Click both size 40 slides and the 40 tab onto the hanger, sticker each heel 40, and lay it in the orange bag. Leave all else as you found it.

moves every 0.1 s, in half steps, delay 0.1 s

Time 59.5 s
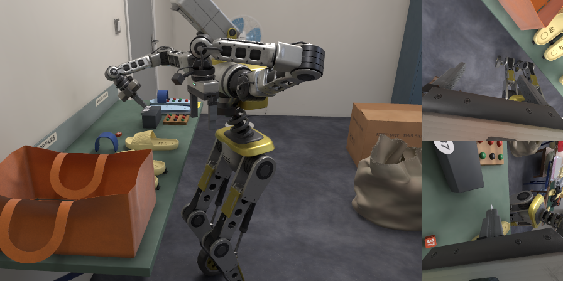C523 R423638683564576512573435520000e439585722 L496593509500600500455500589110e567548506

R521508389493418508500
R521508387493418508500e419504403
R520508384491420508500e421480384
R518508384492420506500e427458367
R516508383492420506500e442442354
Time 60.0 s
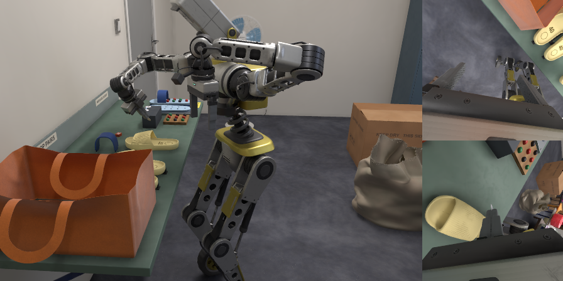C523 R429640652533582546542443571000e418583693 L496593509500600500455500589110e567548506

R517508381490422505500e462432345
R518508379490424503500e482440346
R518508377489424501500e499472354
R520508374488422498500e510494370
R520508372488422498500e519502382
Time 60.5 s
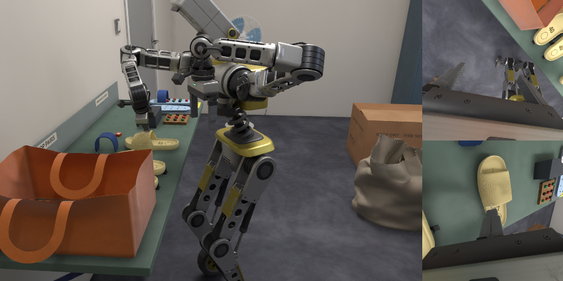C523 R433643620494587550483450585000e414571653 L496593509500600500455500589110e567548506

R520510372489422496500e525508395
R521520374489422496500e532508405
R520532384488428498500e531518422
R514542420492452499500e522526448
R505544460494476498500
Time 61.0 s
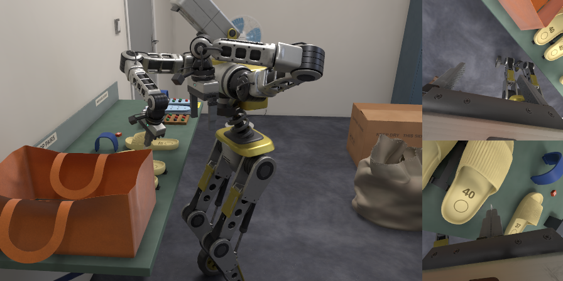C523 R439648588468591527430458558000e421575630 L496593509500600500455500589110e567548506

R501532485
R499512496498498499500
R500500500
hold
R499502502
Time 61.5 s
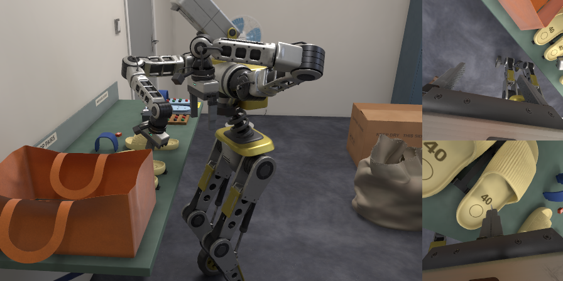C523 R439653584467591524426459554000e422577629 L496593509500600500455500589110e567548506

R500510500
R502518501
R502518501
R500514500500500500513
hold
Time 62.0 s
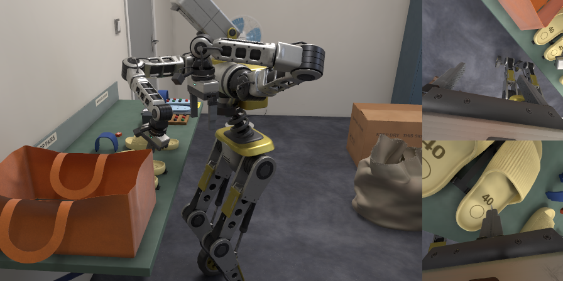C523 R439657585467591524426459554000e422579628 L496593509500600500455500589110e567548506

R500502500
hold
R503502499
R514510490496500492500
R526518479490500486500
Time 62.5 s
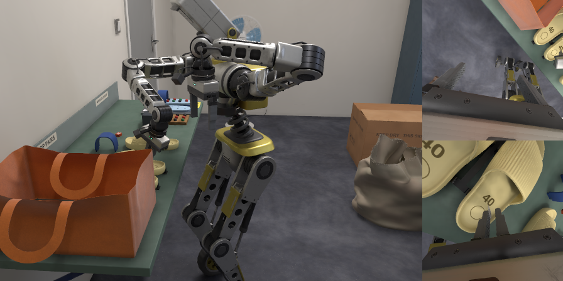C523 R440658584467592523426460554013e422580628 L496593509500600500455500589110e567548506

R528526480487500483500
R523528482484500480500
R515522488480500472500
R506514494477500469500
R503510499479500470500
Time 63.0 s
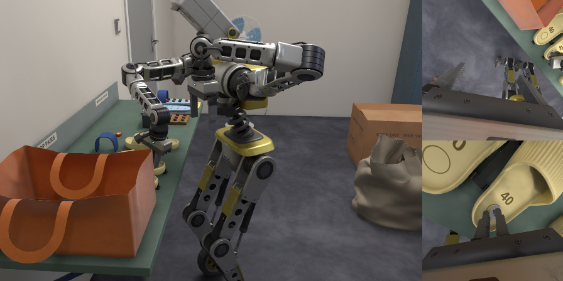C523 R446664580487599509420484558013e418586636 L496593509500600500455500589110e567548506

R502512501481500475500
R502512501489500484500
hold
hold
R502508501
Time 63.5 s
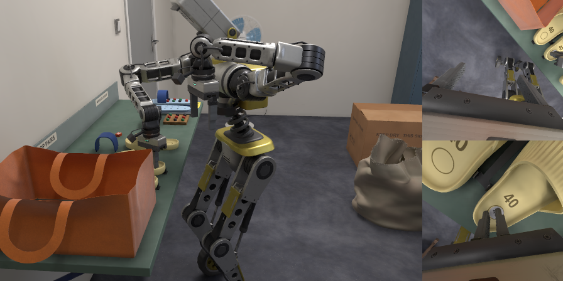C523 R446664580503600498419503559013e416589644 L496593509500600500455500589110e567548506

R502500501e501494498 L498490499e500492500
R502484501e500478500 L500474500e500476500
R500464500e500462500 L500458500e500460500
R500450500e499454502 L500450500e499452502
R500450500e499454502 L500452500e499454502
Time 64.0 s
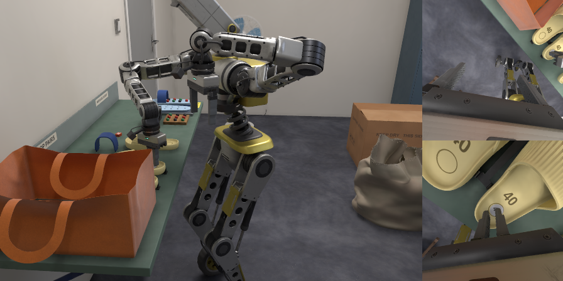C523 R446659580503600498419503559013e416582644 L495586509500600500455500589110e567541506

R500456500e499456502 L500456500e500458500
R500466500e500460500 L500466500e501462498
R500482500e500474500 L500482500e501476496
hold
hold
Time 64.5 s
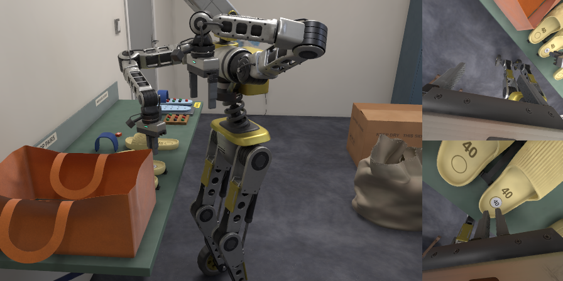C523 R446650580503600498419503559013e416574643 L496577509500600500455500589110e567533506

hold
hold
R498480512502506501500
R494466530504512499500
R486474567510526495500
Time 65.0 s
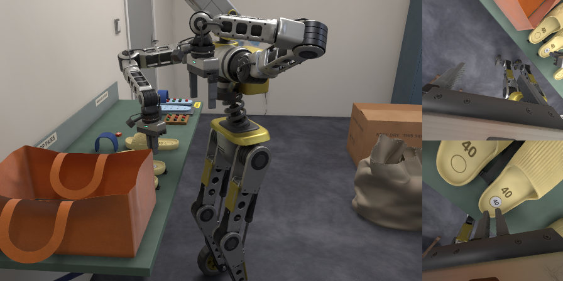C523 R446647581503600499421503561013e415572646 L495577509500600500455500589110e567533506

R478488602517542493540
R476494621522550493540
R477496625524552491540
R477496623524552491515
R477494623522550491500
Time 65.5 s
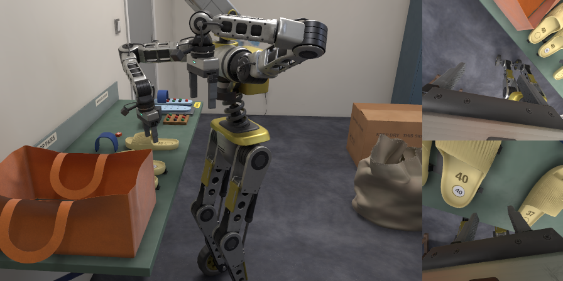C523 R440644610512598513452494588067e413569672 L496577509500600500455500589110e567533506

R477494623522550493500e520486610
R477496623523550493500e528486604
R478494621524550491500e537490603
R479494619522552491500e546494600
R479494619522552493500
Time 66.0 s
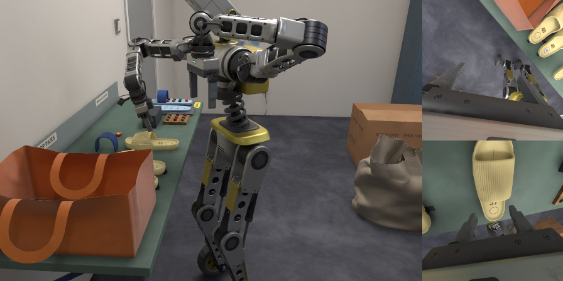C523 R434643643528593523496477597067e422567701 L496578509500600500455500589110e567533506

R479494619523550493500
R479494619524550491500
R479494619524550491500
R477494617522550493500
R477494617522550493500
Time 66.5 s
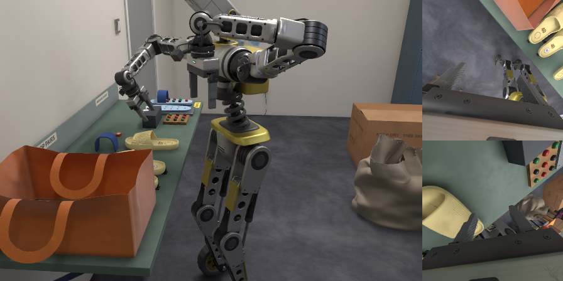C523 R428641676547585523538457582067e438567722 L495577509500600500455500589110e567533506

R477494617523550493500
R477494617523550493500
R475494616523550493500
R475494616524550491500
R476494614522548491500
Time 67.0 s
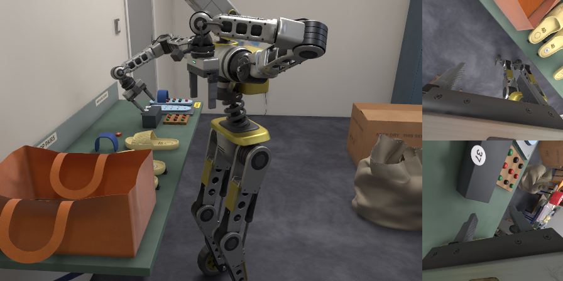C523 R422639707562577513566439545067e448568728 L496577509500600500455500589110e567533506

R475494612522548493500
R475502605521546494500
R476510595521542494500
R480524571516530495500e450512462
R486536542510516497500
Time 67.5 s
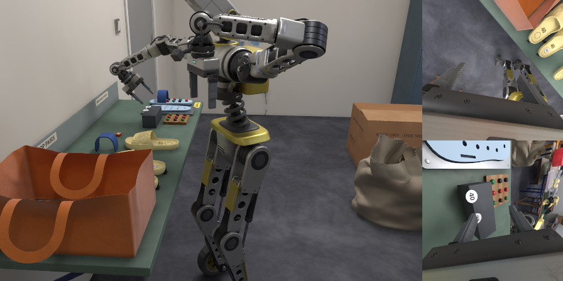C523 R417640736570571497571430502067e440570723 L496577509500600500455500589110e567533506

R489530520506506500500
R496516507
R497504501
hold
hold
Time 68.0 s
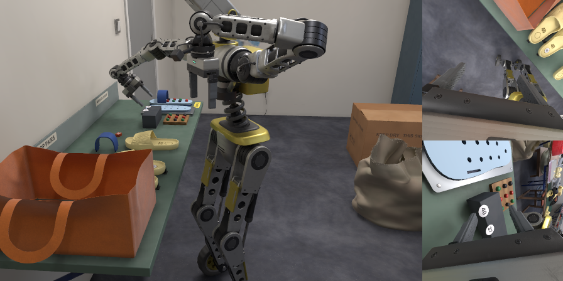C523 R415645739571571497571429496067e436572719 L495577509500600500455500589110e567533506

hold
R505510497
R511518498498502499500
R513518498
R513514498
R509508499
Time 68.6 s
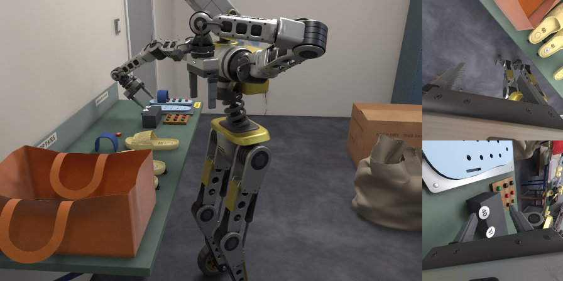C523 R417648739571570495570429496067e437573720 L495577509500600500455500589110e567533506

hold
hold
R498500499500500500460
R498500499499500502460
R500500500500500500460
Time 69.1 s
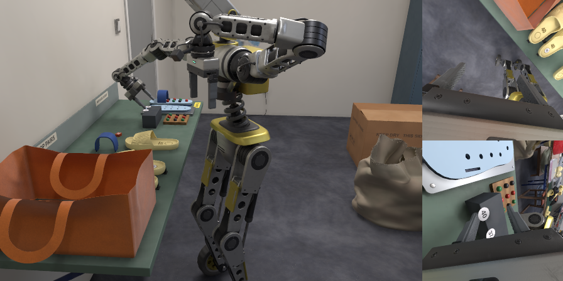C523 R418649739570571495571429496028e438573720 L495577509500600500455500589110e567533506

R503498499500500500472
hold
hold
R499496502
R499474502
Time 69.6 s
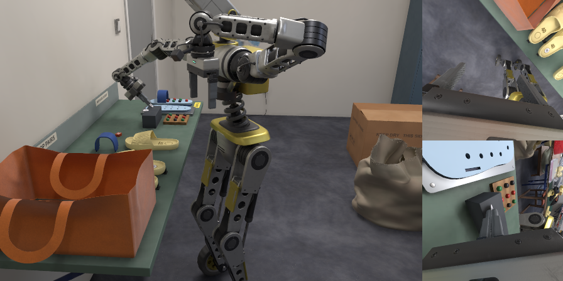C523 R418648739570571495571429496000e438573721 L495577509500600500455500589110e567533506

R500452500
R502444501
R502448501
R500468500
hold
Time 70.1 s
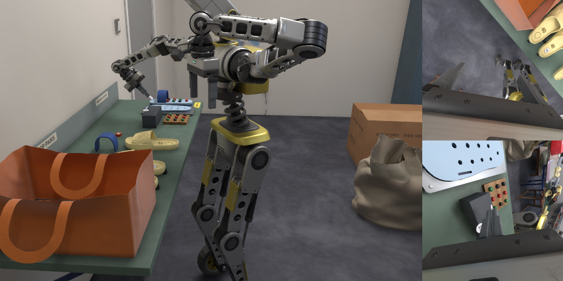C523 R418636739570571495571430496000e444568726 L496577509500600500455500589110e567533506

hold
hold
R505500472500486500500
R509502442497470501500
R511504411496458505500
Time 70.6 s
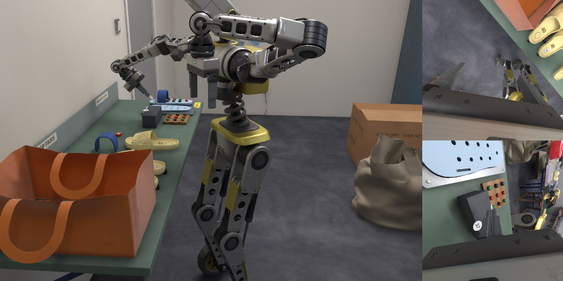C523 R419637733570571503571430505000e446568727 L495577509500600500455500589110e567533506

R513506393496448505500
R512506384494444506500
R511506379494442506500
R511506379494440504500
R511506379492440504500e443494457 Le502500501
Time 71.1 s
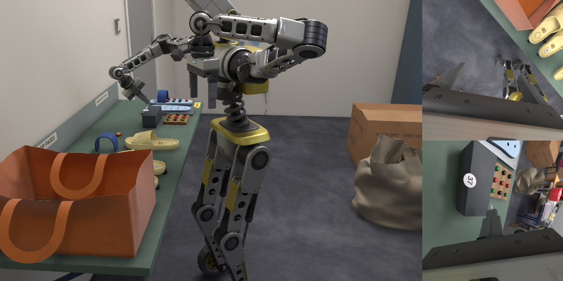C523 R422638702556576534562435543000e443568725 L496577509500600500455500589110e567533506

R511506379492440504500
R509506379492438504500
R510508377493438502500
R508506376493440502500
R509506374491440501500e431496386
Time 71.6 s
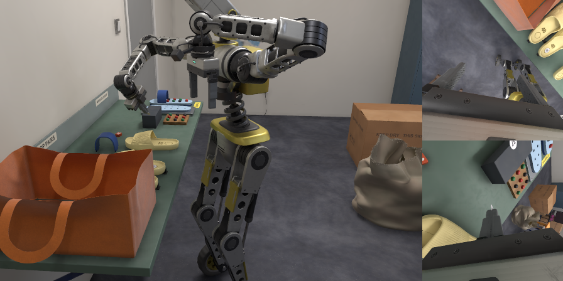C523 R425640669528580554529440574000e423567704 L495577509500600500455500589110e567533506

R507506374491438501500
R507506374491440501500
R509506372491440501500
R509506372491442501500
R510506370492442499500
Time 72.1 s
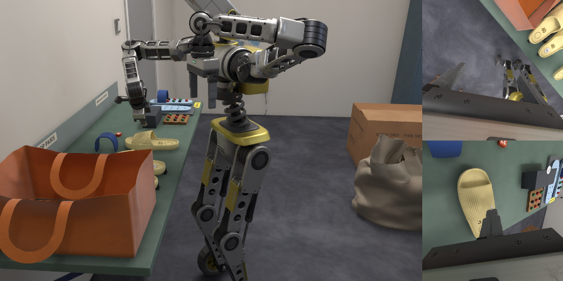C523 R427641635495584554483446582000e412568669 L495577509500600500455500589110e567533506

R508506370492442499500
R508506370492442497500
R511508368492442497500
R511506367493442496500
R511506367493440496500
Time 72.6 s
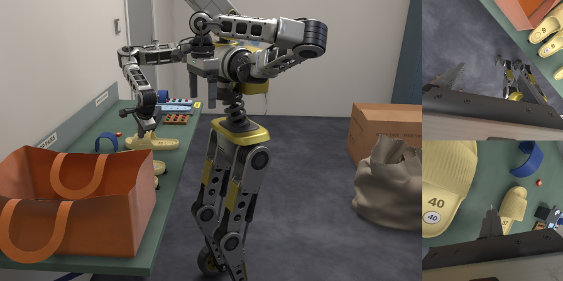C523 R430643599471587539441451564000e417570639 L495577509500600500455500589110e567533506

R511506367491440495500
R511506367491440495500
R513506367493440496500
R513516369493442496500
R511528379493446496500
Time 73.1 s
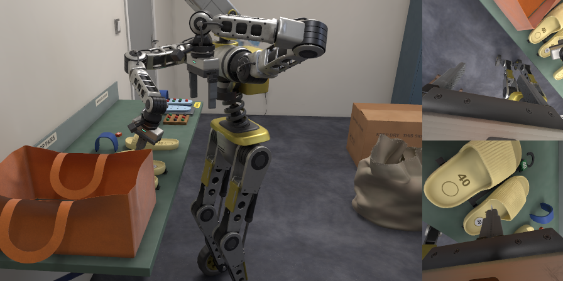C523 R434645563460591514413458525000e429571618 L496577509500600500455500589110e567533506

R507542418494462498500
R501546458496480499500
R498532487
hold
hold
